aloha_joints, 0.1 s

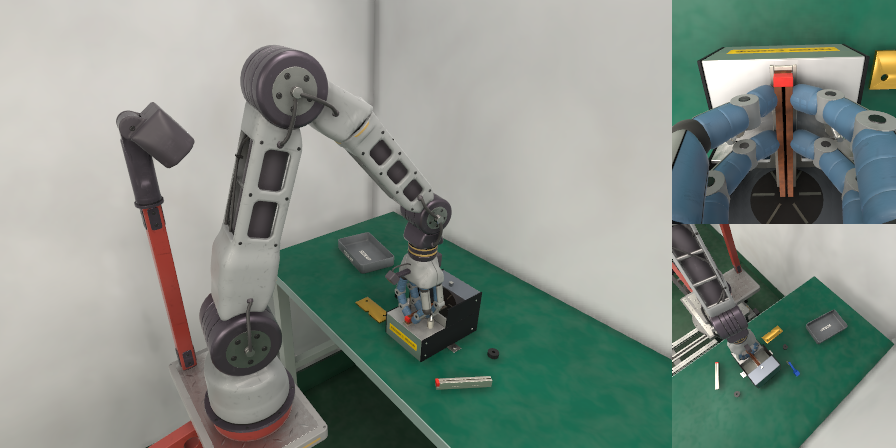R joints 9 11 130 1 40 -99, 697 -59 80, 0 1 -100, 0 100 1, 6, tips 19 -11 146, 18 12 147, -18 12 146, -18 -11 146. Torso joints 305. Base. Camera 119 -625 715, 48 74 -46, 83 -56 -3
[0.156, 0.185, 2.264, 0.009, 0.690, -1.733, 0.05, 0.019, -0.011, 0.146, 0.018, 0.012, 0.147, -0.018, 0.012, 0.146, -0.018, -0.011, 0.146, 0.305, 0.000, 0.000, 0.000]

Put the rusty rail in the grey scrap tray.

[0.156, 0.184, 2.264, 0.009, 0.691, -1.733, 0.00, 0.019, 0.017, 0.130, 0.018, -0.026, 0.122, -0.018, -0.027, 0.121, -0.018, 0.025, 0.122, 0.305, 0.000, 0.000, 0.000]
